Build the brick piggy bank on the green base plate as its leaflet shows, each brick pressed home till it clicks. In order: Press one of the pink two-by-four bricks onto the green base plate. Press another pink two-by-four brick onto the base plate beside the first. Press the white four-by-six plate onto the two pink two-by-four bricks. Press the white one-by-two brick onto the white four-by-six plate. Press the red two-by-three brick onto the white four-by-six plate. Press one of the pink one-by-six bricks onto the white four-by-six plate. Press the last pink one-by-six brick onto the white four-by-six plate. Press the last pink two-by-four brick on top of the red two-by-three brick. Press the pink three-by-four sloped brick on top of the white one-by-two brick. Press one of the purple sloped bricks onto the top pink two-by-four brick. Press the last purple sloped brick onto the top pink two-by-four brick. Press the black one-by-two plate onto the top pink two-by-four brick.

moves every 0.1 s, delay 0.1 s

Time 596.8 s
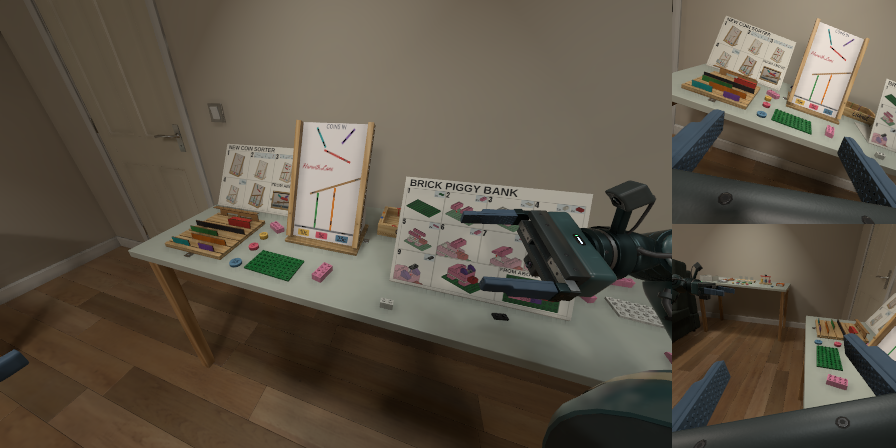C529 R551547318402506519517470594110e614595253 L402565290528507596596489473110e413610188 E483529

hold
E490501
E465502
E431504
E400506
E382507
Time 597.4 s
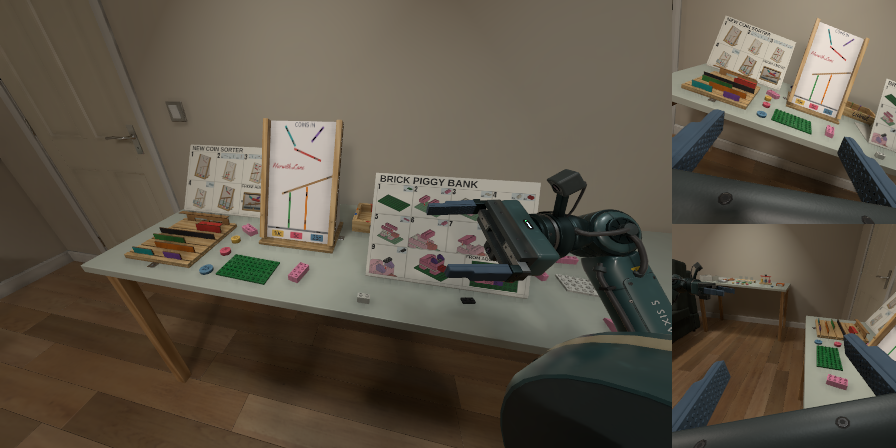C530 R536547325400506503501470595110e609595271 L393564273511507599599489490110e421610174 E474530

E382507
E401506
E434504
hold
hold
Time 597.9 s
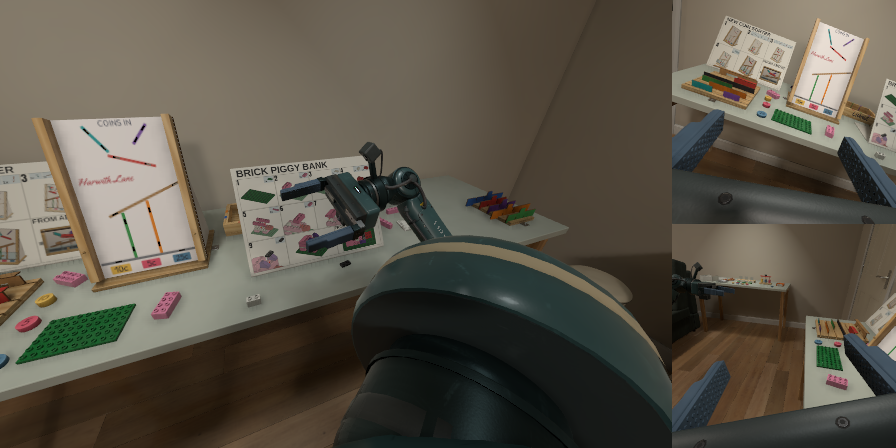C532 R483546329412506452453470583110e573594319 L385564213460507591591489541110e459609141 E444532

hold
hold
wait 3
B503501495
B510504484
B520507470
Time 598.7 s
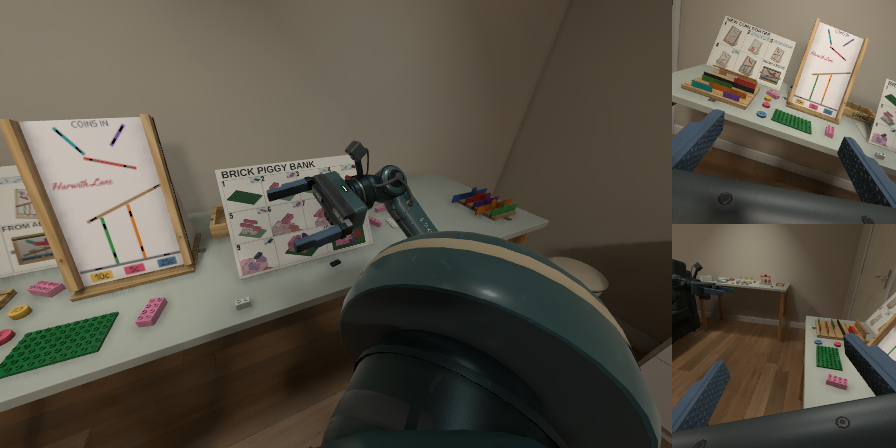C532 R480546329414506450451470582110e570594321 L386564210457507590590489543110e461609140 E442532

B529509457
B536511445
B542512436
B547514428
B550514425
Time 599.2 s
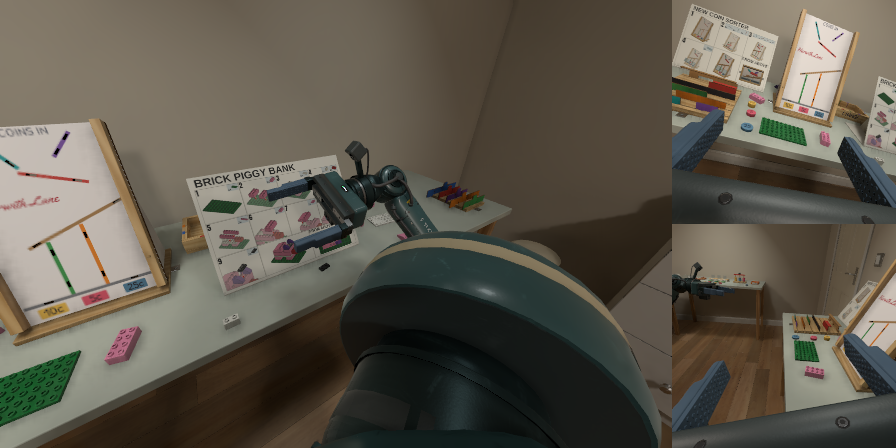C532 R480546329414506450451470582110e570594321 L386564210457507590590489543110e461609140 E442532

B551514424
B550514425
B548514426
B544512433
B538511442
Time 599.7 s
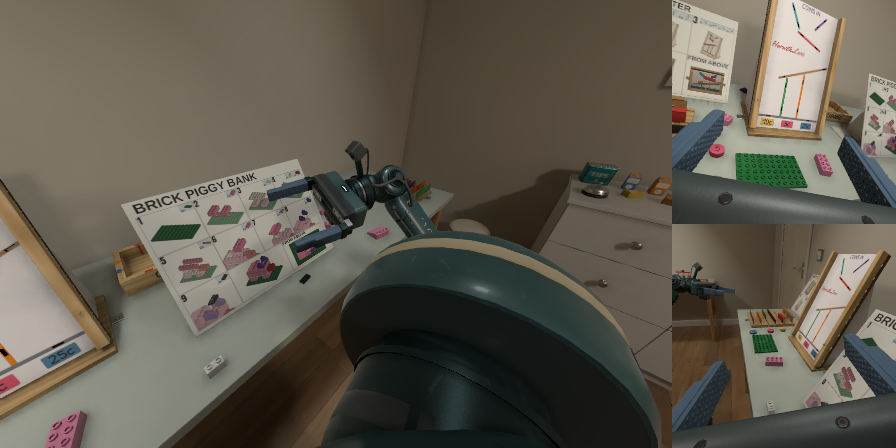C532 R480546329414506450451470582110e570594321 L386564210457507590590489543110e461609140 E442532

B531509453
B522507465
B514505478
hold
hold
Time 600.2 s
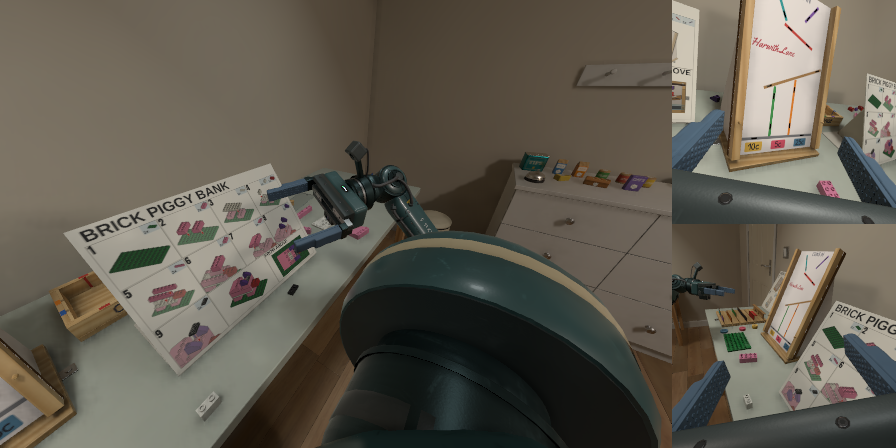C532 R480546329414506450451470582110e570594321 L386564210457507590590489543110e461609140 E442532

hold
hold
hold
hold
E503501
E520504
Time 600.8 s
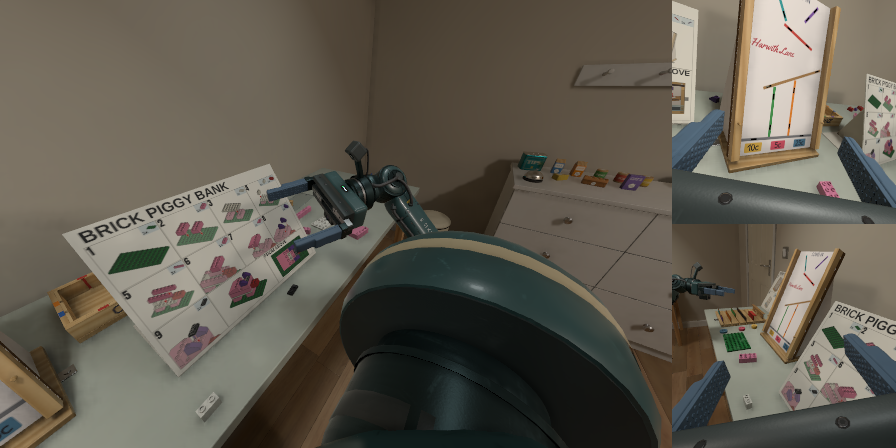C532 R480546329414506450451470582110e570594321 L386564210457507590590489543110e461609140 E442532

E549510
E583517
E612524
E631528
E635528
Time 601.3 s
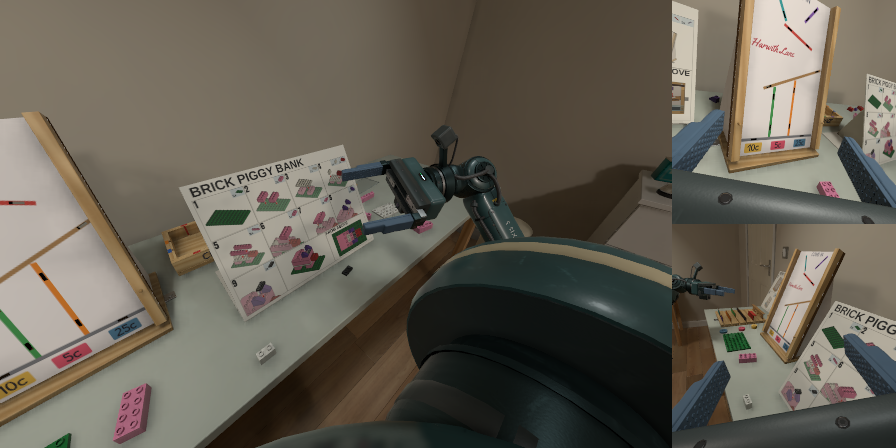C536 R516545331402506483482470594110e598593292 L386562251491507599599489509110e433608160 E462536

E624526
E597520
E561513
hold
hold
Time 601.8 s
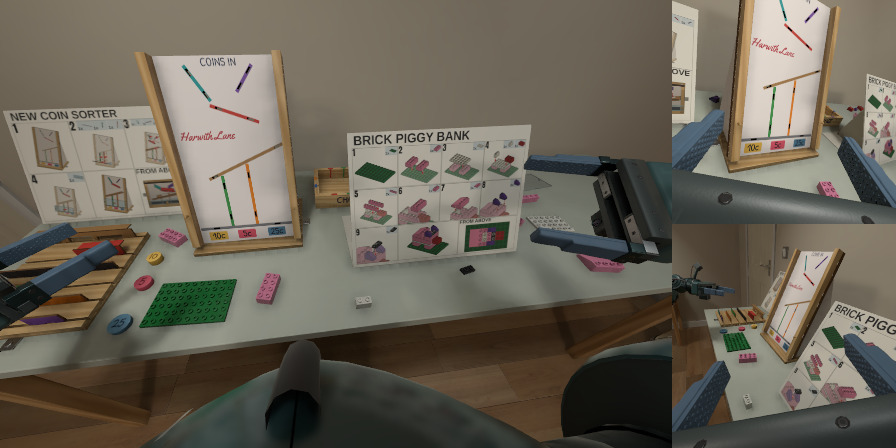C543 R567542309407506537533470589110e617590233 L415560309544507589589489457110e407605207 E494543

hold
hold
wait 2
L495503506497500502474
L490507513493500505500
L484510520489500507500
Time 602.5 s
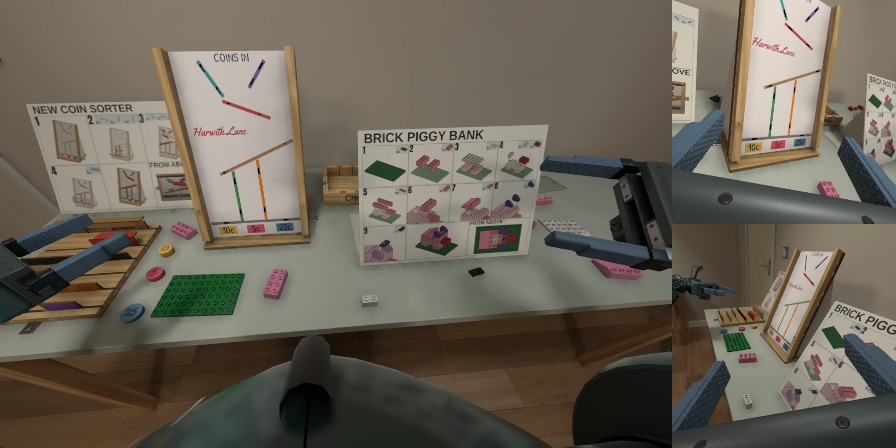C543 R569542308408506539535470589110e617590231 L416560312546509588588489455107e405605210 E495543

L480512525486500509500
L479512528485501510500
L480512530484501510500
L481512531484500510500
L483511531484500510500
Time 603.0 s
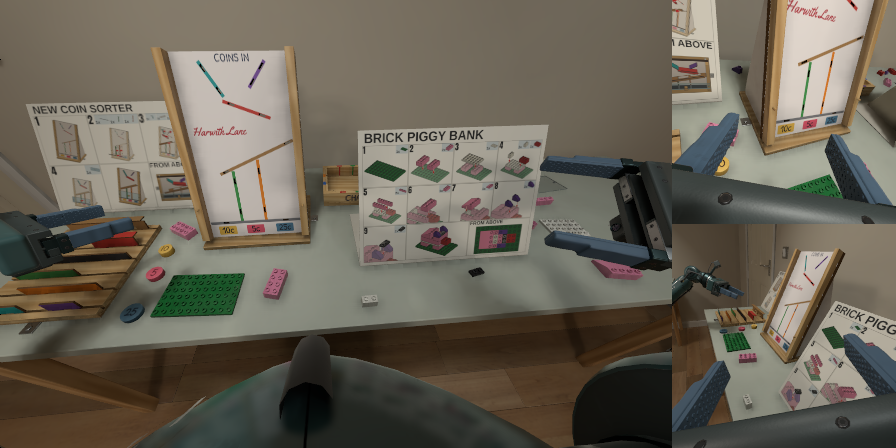C543 R569542308408506539535470589110e617590231 L407566325544537582589492455084e385590220 E495543

L487510530485501510500
L490509528486501509500
L491509525487500508500e486462530
L491508522488500508500e497484535
L494508521489500507500e507504541
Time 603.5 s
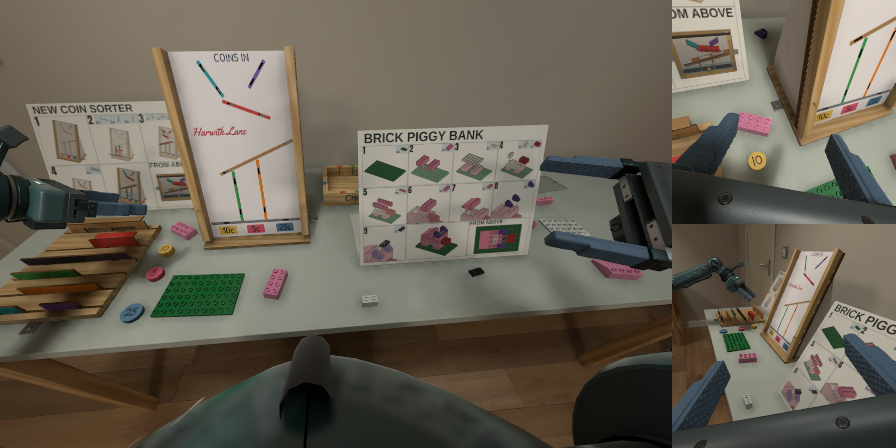C543 R569542308408506539535470589110e617590231 L400573341536565567589496455084e370565235 E495543

L496512523488501507500e511506546
L497517525485501509500e514501549
L499521524484501510500
L502524521484502510500
L503526516485502509500
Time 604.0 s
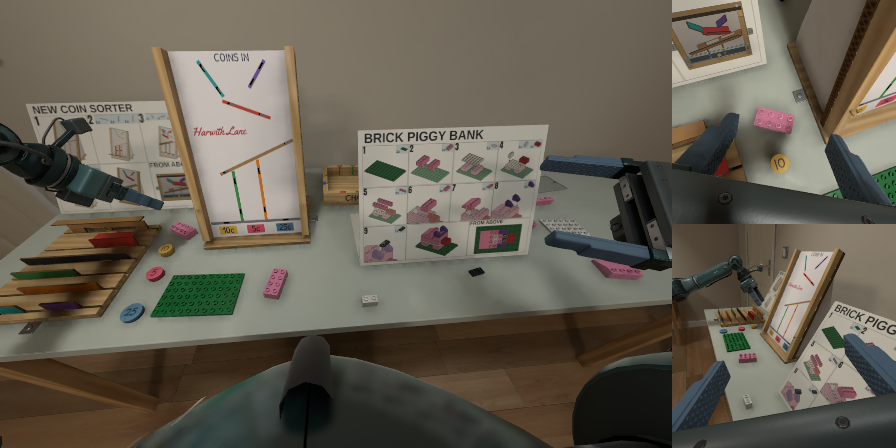C543 R569542308408506539535470589110e617590231 L398580353526584547589498454084e376565259 E495543

L504525511486501508500
L504522506489501507500
L503517503493501505500
L501510501
L501503500
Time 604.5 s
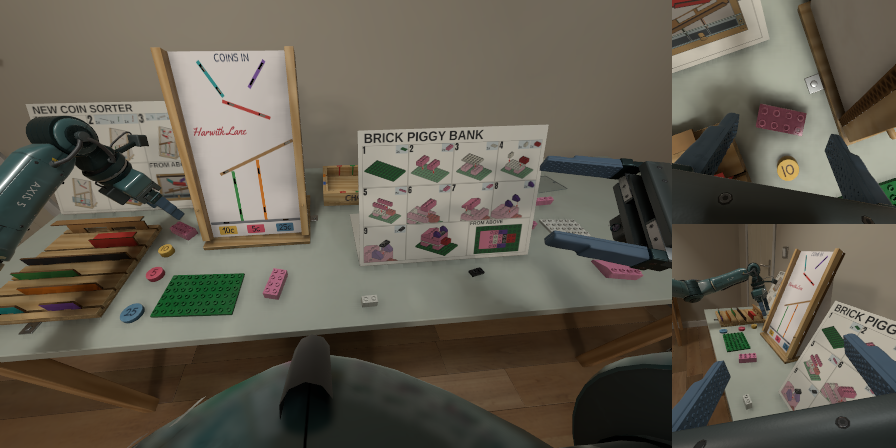C543 R569542308408506539535470589110e617590231 L399593358515595526588500452084e384565273 E495543

hold
L500500500
L500501500500500500493
L500508501
L501518502499499500500
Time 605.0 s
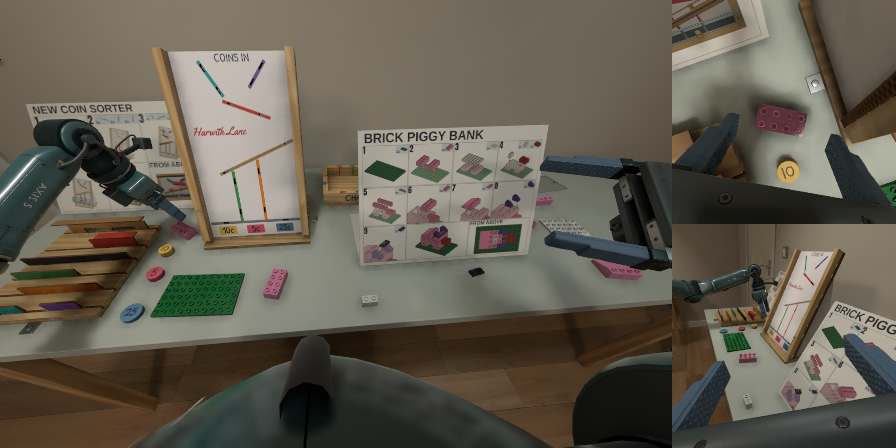C543 R569542308408506539535470589110e617590231 L400594358514595526588500452081e384565273 E495543

L501528503
L501533503500499500500
L501529503
L501523501
L500514500
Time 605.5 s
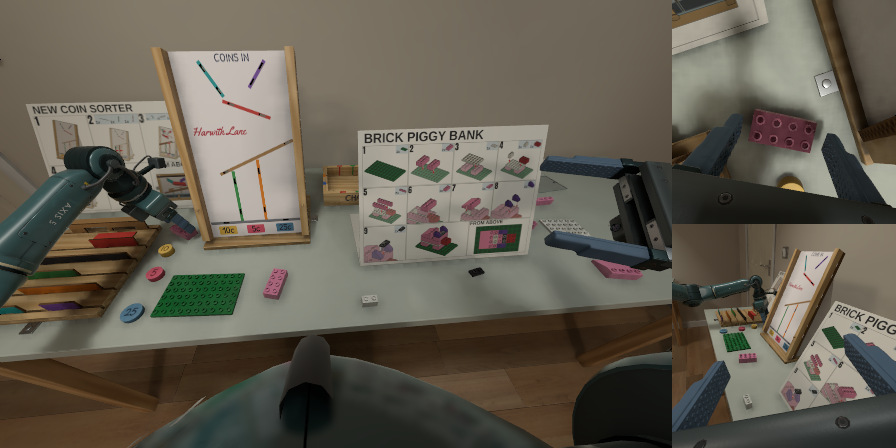C543 R569542308408506539535470589110e617590231 L400607359514596526588500453077e386570272 E495543

L500505500
hold
L500500500500500500460
L500500500500500500460
L500500500500500500460
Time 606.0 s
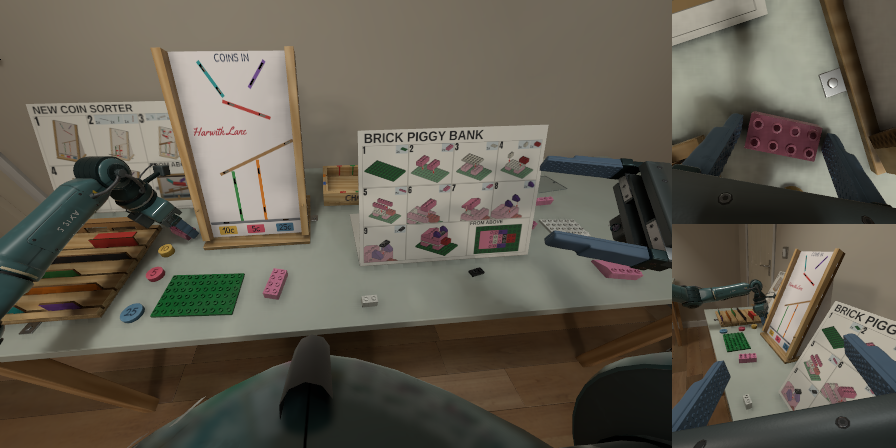C543 R569542308408506539535470589110e617590231 L400611359514596526588500453075e386571272 E495543

L500499500500500500460
L500499500500500500490
L500500500500500500490
L500500500500500500490
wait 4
L500489499500501500500
L499477497500503500500
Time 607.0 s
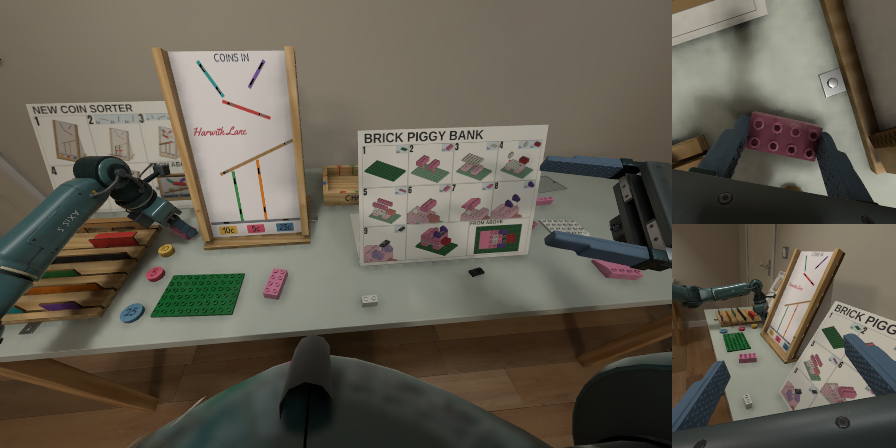C543 R569542308408506539535470589110e617590231 L400611359514596526588500453062e386571272 E495543

L498470493500509500500
L498470487500515500500
L500474479500518500500
L503480473499518500500
L505489468499519500500e488498481
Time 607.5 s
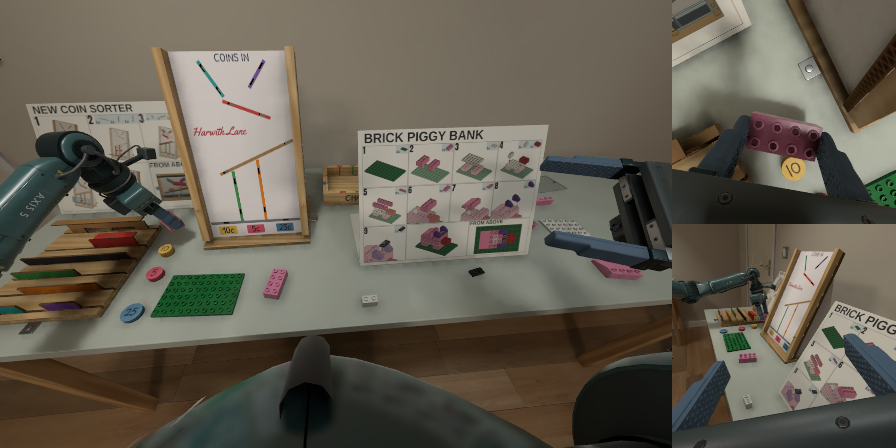C543 R569542308408506539535470589110e617590231 L400597354518596523578500437062e382565270 E495543

L507497465499519500500e488501477
L509502465500519500500e488501475
L511503465500519500500
L513504466499519500500
L516504468499518500500
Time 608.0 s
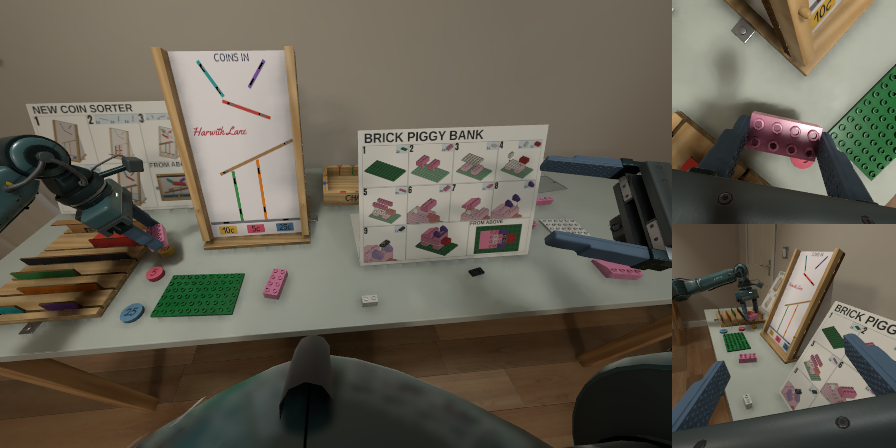C543 R569542308408506539535470589110e617590231 L404595336525596516551501414062e375565258 E495543

L519505470499518500500
L521505471500519500500
L523506472500519500500
L522508474499518500500
L517512480499515500500
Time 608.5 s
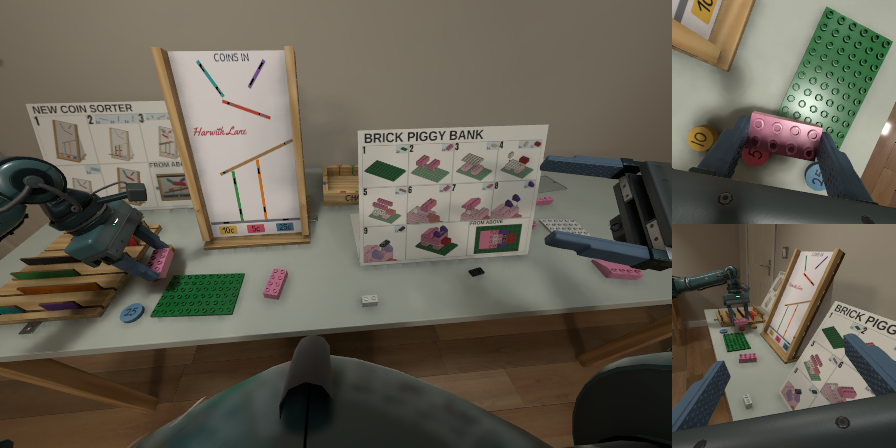C543 R569542308408506539535470589110e617590231 L414597319528596506519501402062e372563248 E495543

L511516487500511500500
L505516494500506500500
L502513498
L500509500
L500506501
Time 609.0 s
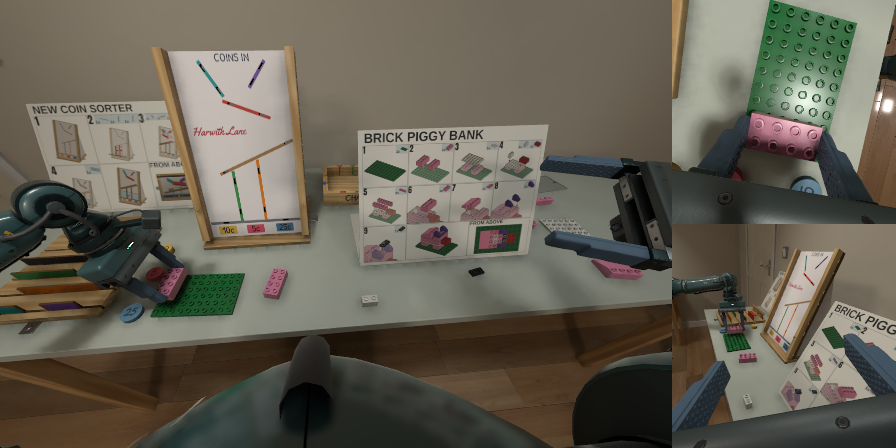C543 R569542308408506539535470589110e617590231 L419604313529596501502500400062e371564246 E495543

L500503501
hold
hold
L501502497
L501503495499501499500
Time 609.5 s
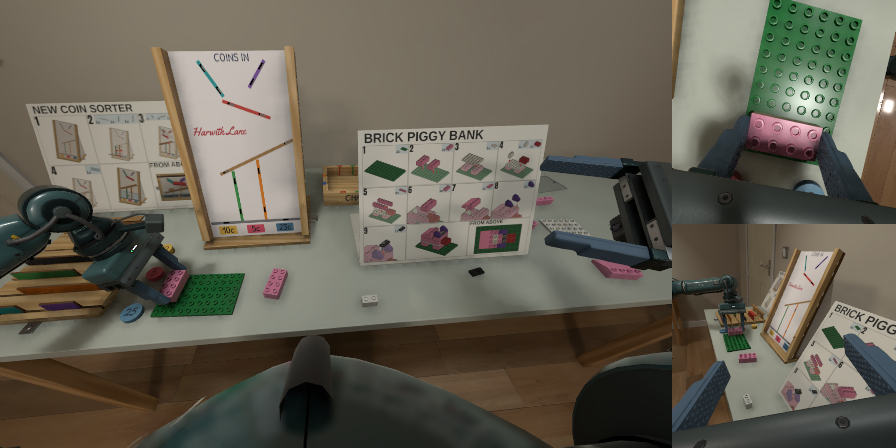C543 R569542308408506539535470589110e617590231 L419606313529596501502500400062e372564246 E495543

L501504496
L500503499
L500503499
L500503500
L500503500
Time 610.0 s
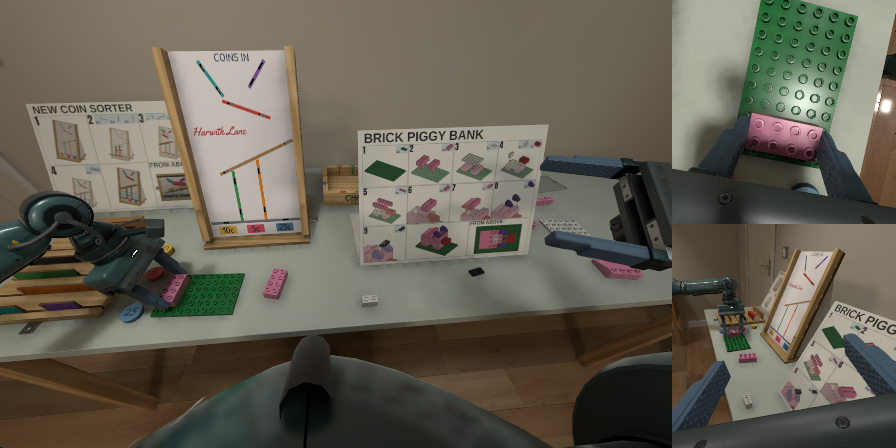C543 R569542308408506539535470589110e617590231 L419607312530595500502499400062e371564244 E495543

hold
L500502500
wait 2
L499506500
L499510499499500500500
L498513499
L497516499498500501500
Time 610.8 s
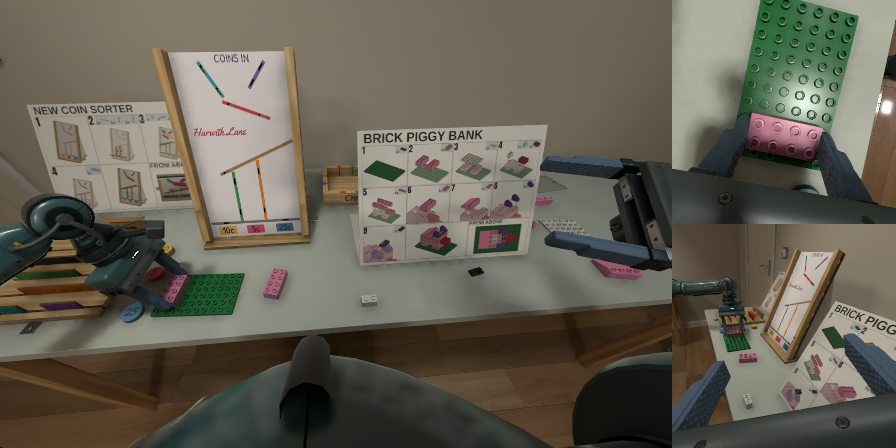C543 R568542308408506539535470589110e617590231 L419608312531595500502500400062e371564244 E495543

hold
L498512499
L499508499499500501500
L500503500
L500502500500500501500
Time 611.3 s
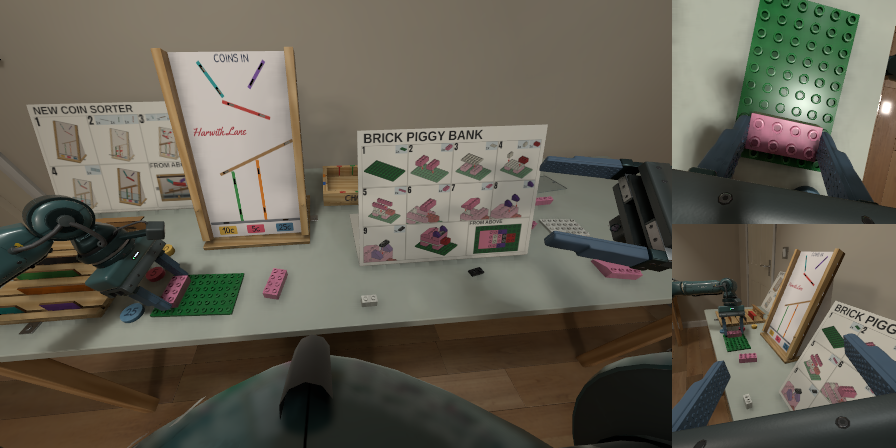C543 R569542308408506539535470589110e617590231 L419608312531595500502500400062e371564244 E495543

L500501500500500501511
hold
hold
hold
hold
hold
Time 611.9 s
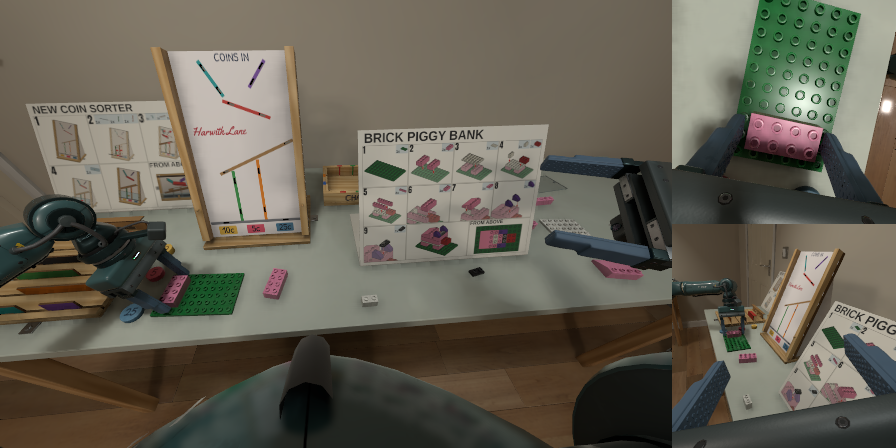C543 R569542308408506539535470589110e617590231 L419609312530595500502499400073e371564244 E495543

R490502504500500500474 L500490500
R478503510499500499500 L500478499500499499500
R467505515497499497500 L501469500500496496500
R459507518496498496500 L501465500501493492500
R454508520495498495500 L501465501501491489500
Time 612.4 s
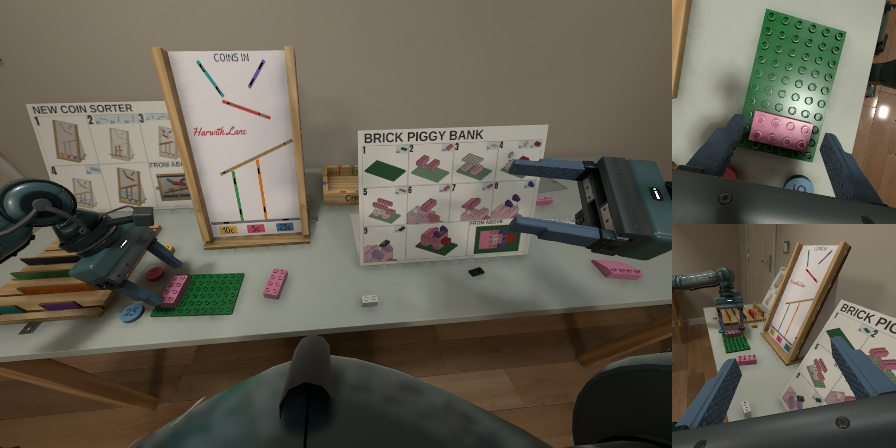C543 R558544313408510538534472590084e619588234 L420599312534594501505499400073e371562244 E495543

R454507519494498494500e526456529 L501468501502490488500
R462506516495499495500 L501474501502491490500
R469506512496499496500 L500480500502493492500
R473505510497499497500 L499483500501494493500
R476504510497499497500 L498484500501494493500
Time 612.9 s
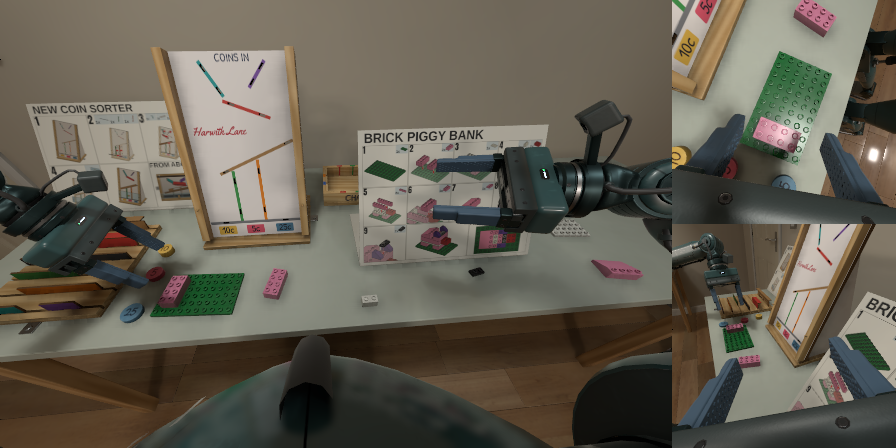C543 R538547322408522534529477593084e630568247 L420584312549587511521500402073e368555239 E495543

R480504508497500497500 L496488500501495494500
R483503507497500497500 L495491500502496495500
R483503506498500498500e492512523 L494493500502496495500
R483503506498500498500e488521525 L494494499501496495500
R483503505498499498500e486521525 L494494499501497496500
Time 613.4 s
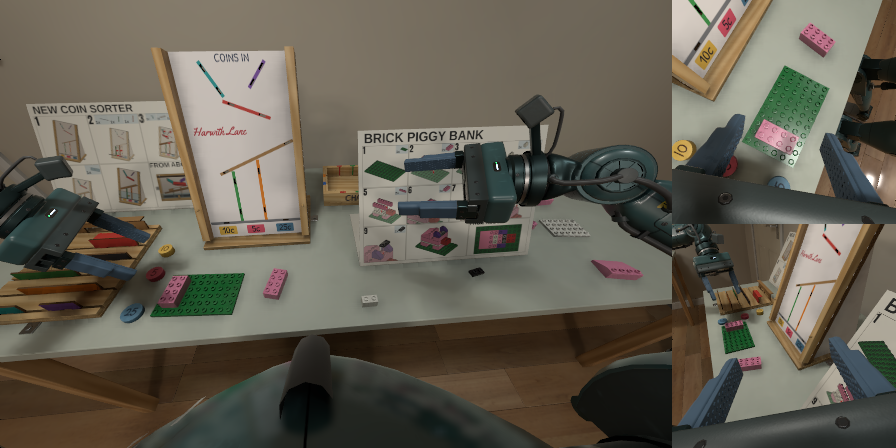C543 R527549326409528532527480594084e631557260 L417579312556581517530500405073e366546232 E495543

R478503506498499497500e482520531 L491494500502496495500
R465506508496499495500e472520545 L483497499504493491500
R454508507495499494500 L476501498505490489500
R448509504495499493500 L472501499505489489500
R448510499494499493500 L477501499505491491500
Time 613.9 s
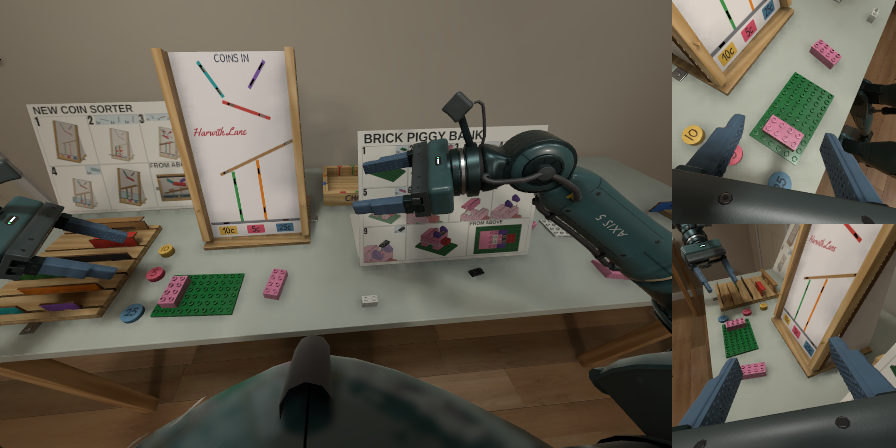C543 R510552329412537528524485596084e619568280 L409578312563571530542500409073e368526223 E495543

R449510493494499493500 L483501499503494494500
R451513488494499493500 L489501499502496496500
R454519484495498493500
R459526483495498493500
R466535485495499493500
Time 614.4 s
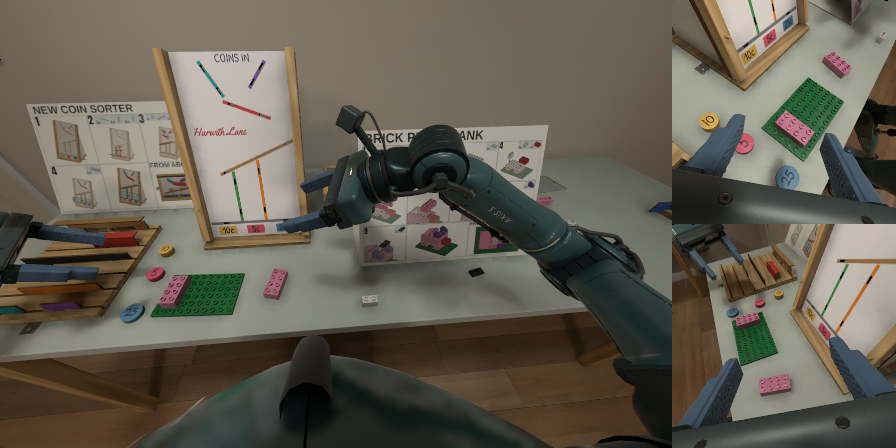C543 R484561324417552521520491598084e595571301 L402578312566564538550500414073e370522218 E495543

R473543487495499493500 L500500500
R481549490495499493500
R487550491495498493500
R492547493496499494500
R496541495497499494500
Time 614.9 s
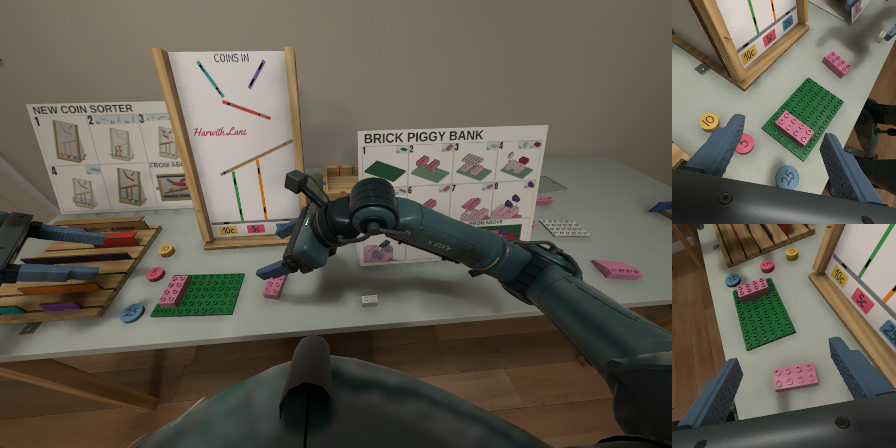C543 R472585319424564514517498599084e583578303 L402578312566565538550500413073e369522218 E495543

R499530497498499496500
R500519499499500498500
R500509500
hold
hold
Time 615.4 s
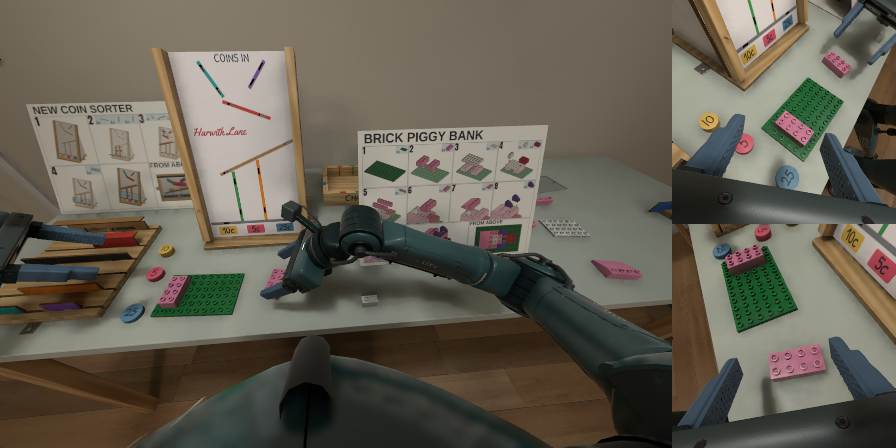C543 R471597318428568513517500599084e582583300 L402578312566565538550500413073e369522218 E495543

hold
hold
hold
R500499500
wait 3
R496506503500500500493
R493513505
R493520506499501499500
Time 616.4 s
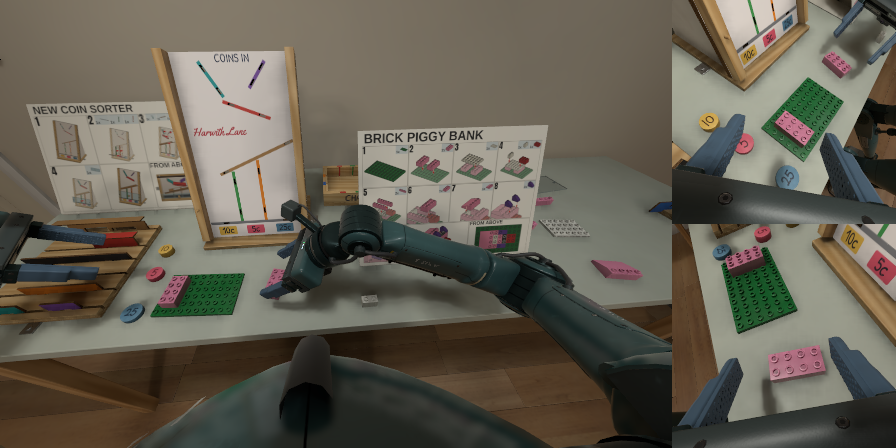C543 R471597318428568513517500599080e581583300 L402578312566565538550500413073e369522218 E495543

R495523505
R497520502
R499516501
R500508500
hold
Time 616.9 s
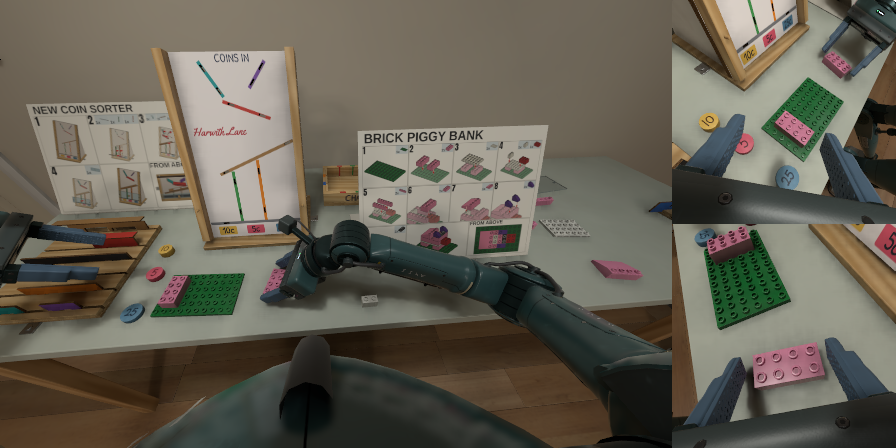C543 R468607320428568513518500598077e579587298 L402578312566565538550500413073e369522218 E495543

hold
R500500500500500500460
R500500500500500500460
R500500500500500500460
R500500500500500500460
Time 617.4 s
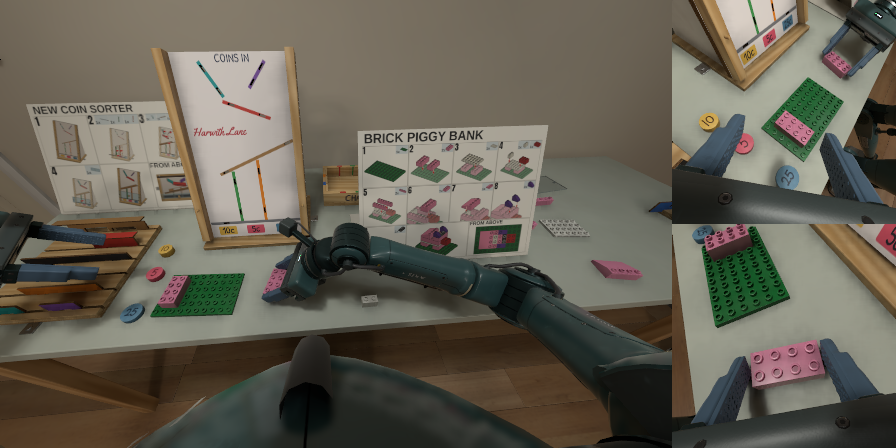C543 R468608320428568513518500598064e579587298 L402578312566565538550500413073e369522218 E495543

R500500500500500500490
R500500500500500500490
R500500500500500500490
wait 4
R497490499
R492482498500499500500
R478480493500497500500
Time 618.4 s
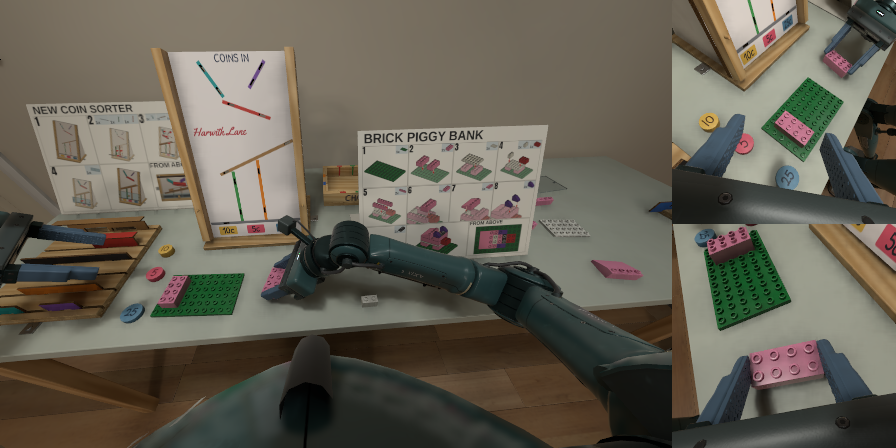C543 R467605320428568513517500598062e579587298 L402578312566565538550500413073e369522218 E495543

R464485489500494501500
R454488486500492501500
R451489488501492501500
R451491491501492501500
R454494495500493501500
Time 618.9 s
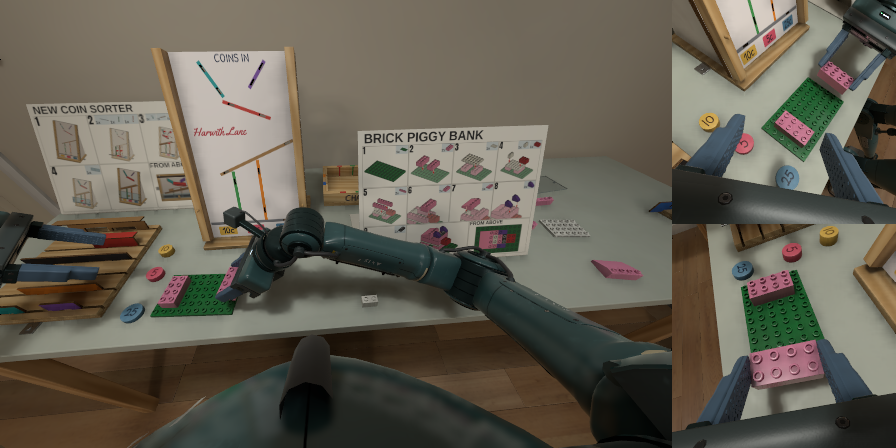C543 R446598314427568504505500600062e561584304 L402578312566565538550500413073e369522218 E495543

R466502494500495501500
R479510492500496501500
R491513494
R497511498
R500509500
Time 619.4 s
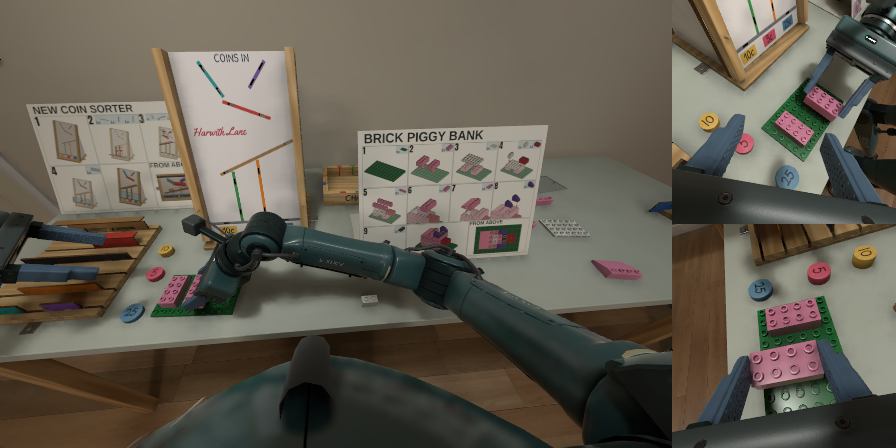C543 R433601312426567498498500600062e546583304 L402578312566565538550500413073e369522218 E495543

R501506501
hold
hold
hold
R499500505500500499500
R498501510501500498500
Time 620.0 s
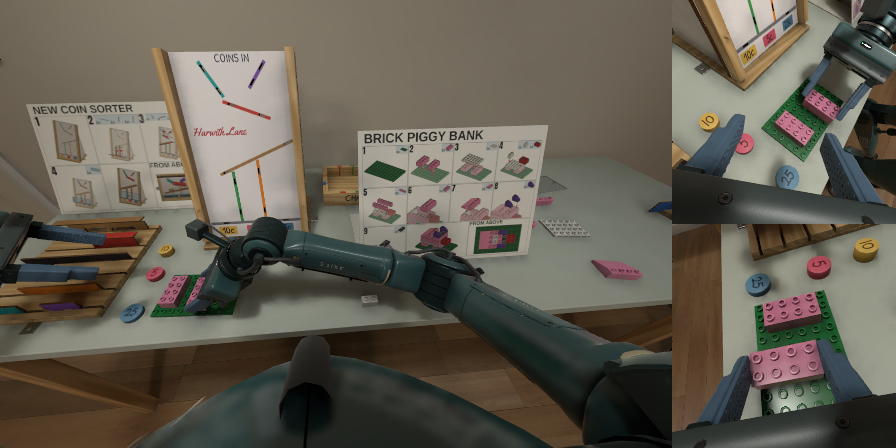C543 R433603312426567498498500600062e547584303 L402578312566565538550500413073e369522218 E495543

R498503510
R499504506
R500504502500501500500
R500503500
R500503500
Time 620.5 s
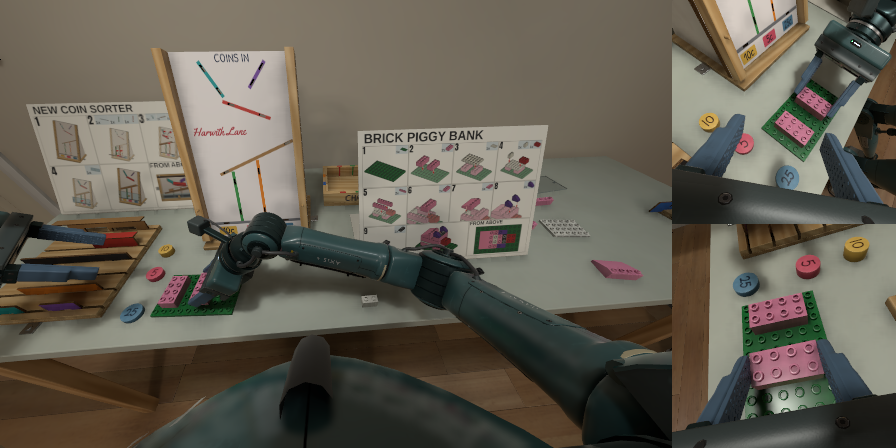C543 R433605315427568499498500600062e546583304 L402578312566565538550500413073e369522218 E495543

R500503500
R500503500
R500503500
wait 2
R501508501500500498500
R502513501499500497500
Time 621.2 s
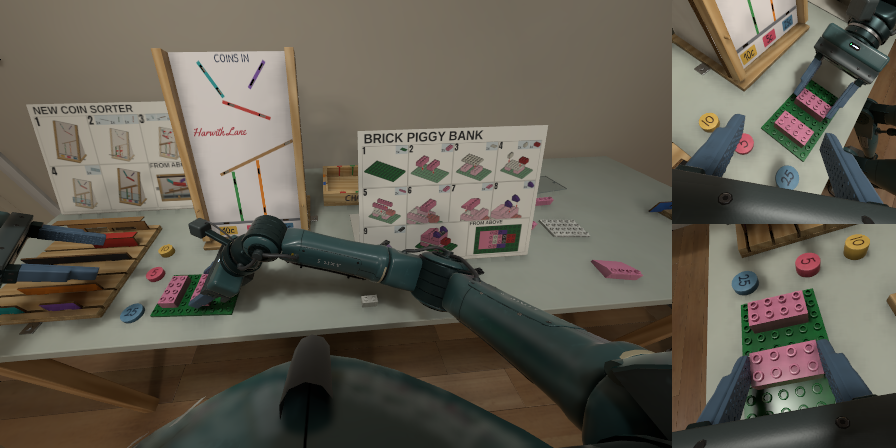C543 R433606315427568499498500600062e546583304 L402578312566565538550500413073e369522218 E495543

R503518501
R504521502499500496500
R504519502
R504518502
R502511501500500497500
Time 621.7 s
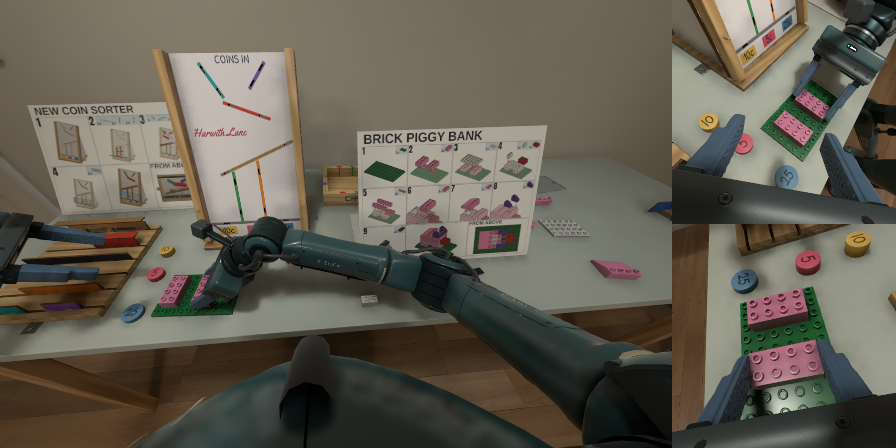C543 R433607316426568498498500600062e545584304 L402578312566565538550500413073e369522218 E495543

R501504500500500498500
R500502500501500499500
R500502500501500499511
hold
hold
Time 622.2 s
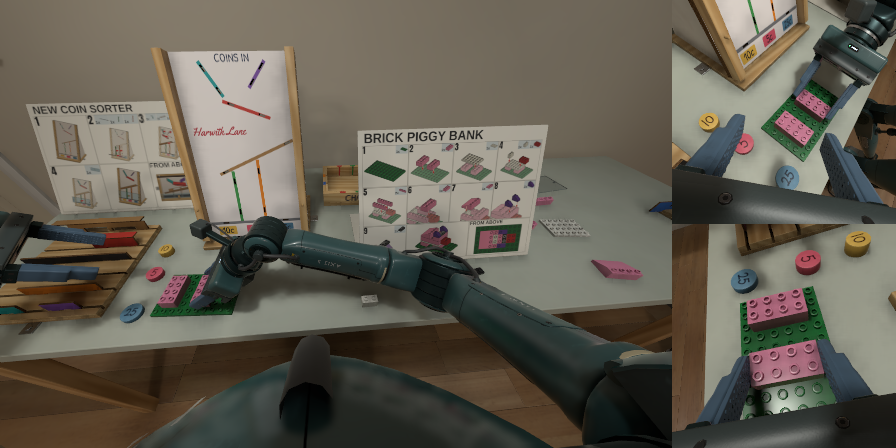C543 R433607315427568499498500600067e546584303 L402578312566565538550500413073e369522218 E495543

hold
hold
hold
R501488500
R503474500500500500537
R507460499
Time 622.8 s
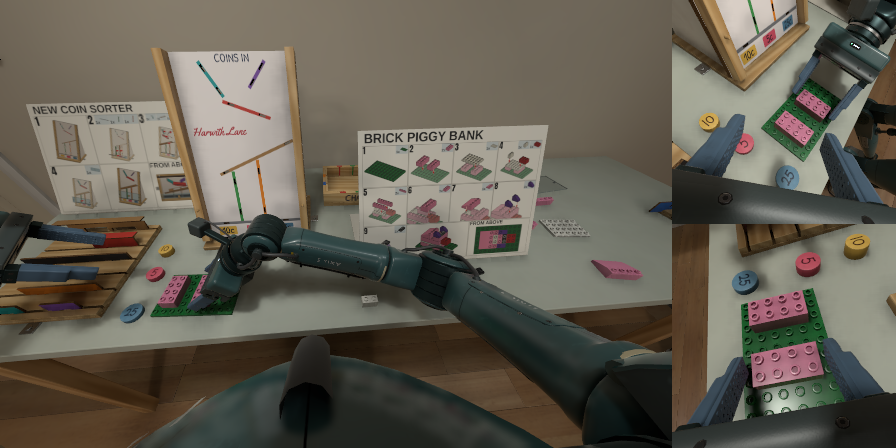C543 R433603315427568499498499600073e546583304 L402578312566565538550500413073e369522218 E495543

R512453498
R516448498
R520447499
R523449499
R526450501
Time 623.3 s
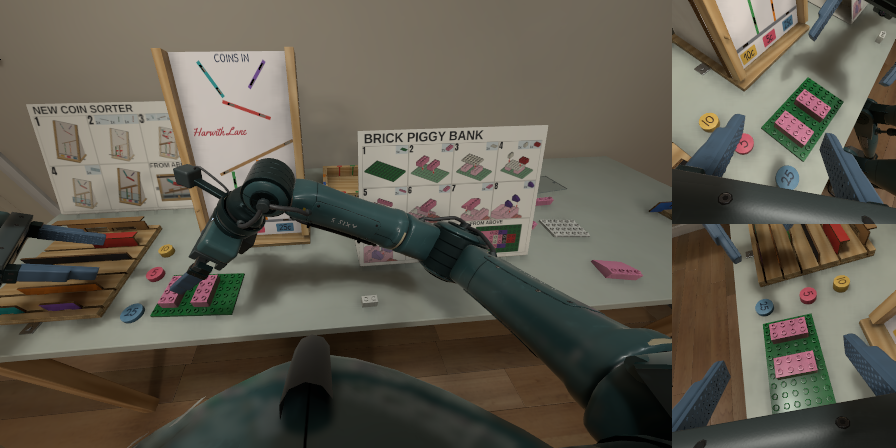C543 R441577314427568499498499600110e549572310 L402578312566565538550500413073e369522218 E495543

R530452502
R534455504
R538459505500500499500
R541463506
R545468508500502499500
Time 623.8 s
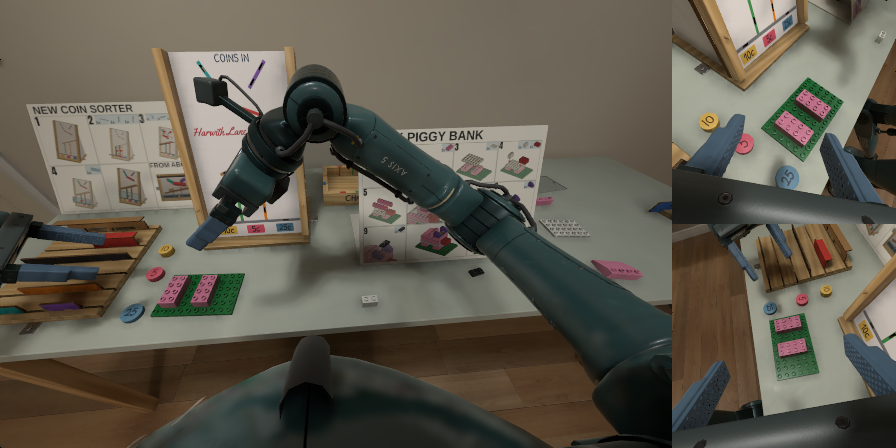C543 R459553316427569499498499600110e559560315 L402578312566565538550500413073e369522218 E495543

R548473510500504500500
R552479512499507500500
R553485513499510499500
R554490515500512498500
R555494516500512498500e541501486
